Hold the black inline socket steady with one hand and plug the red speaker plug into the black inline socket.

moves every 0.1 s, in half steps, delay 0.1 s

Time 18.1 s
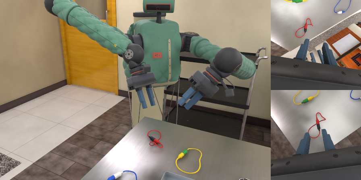C522 R510598449529588462420499439032e400501543 L538588431436576496434442452035e637581537

hold
hold
hold
hold
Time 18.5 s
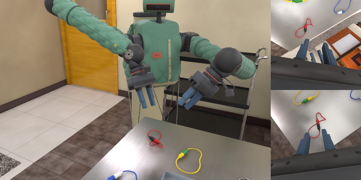C522 R510598449529588462420499439032e400501543 L538588431436576496434442452035e637581537

hold
hold
hold
hold
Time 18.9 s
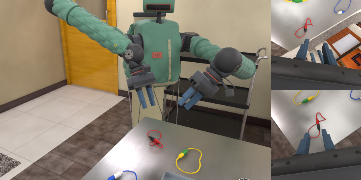C522 R510598449529588462420499439032e400501543 L538588431436576496434442452035e637581537

done
